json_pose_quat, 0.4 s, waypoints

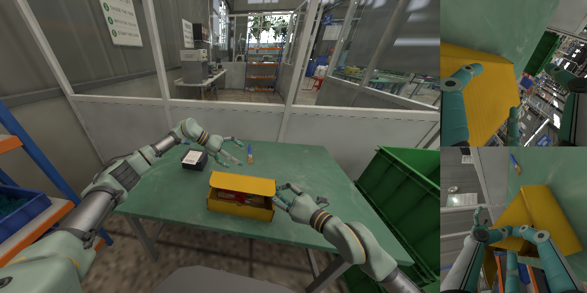R 519 -117 121, 75 60 -26, -51 28 -82, 4, tips 0 -9 145, 4 2 144, -16 5 148. L 631 48 173, 10 -83 -55, 82 -24 51, 115, tips 0 66 146, 57 -33 147, -57 -33 147. Base. Camera 113 17 560, 83 16 -54, 19 -98 0
{"right": {"position": [0.519, -0.117, 0.121], "rotation": [0.600, -0.592, 0.529, -0.101], "gripper": 0.004, "thumb": [0.000, -0.009, 0.145], "index": [0.004, 0.002, 0.144], "middle": [-0.016, 0.005, 0.148]}, "left": {"position": [0.631, 0.048, 0.173], "rotation": [0.438, 0.767, 0.434, -0.180], "gripper": 0.115, "thumb": [0.000, 0.066, 0.146], "index": [0.057, -0.033, 0.147], "middle": [-0.057, -0.033, 0.147]}, "base": [0.000, 0.000, 0.000]}

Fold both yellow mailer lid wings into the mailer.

{"right": {"position": [0.519, -0.118, 0.119], "rotation": [0.599, -0.594, 0.528, -0.100], "gripper": 0.000, "thumb": [0.000, -0.003, 0.142], "index": [-0.004, -0.002, 0.140], "middle": [-0.001, 0.001, 0.140]}, "left": {"position": [0.647, 0.005, 0.140], "rotation": [0.404, 0.779, 0.437, -0.197], "index": [0.057, -0.033, 0.146], "middle": [-0.057, -0.033, 0.146]}}
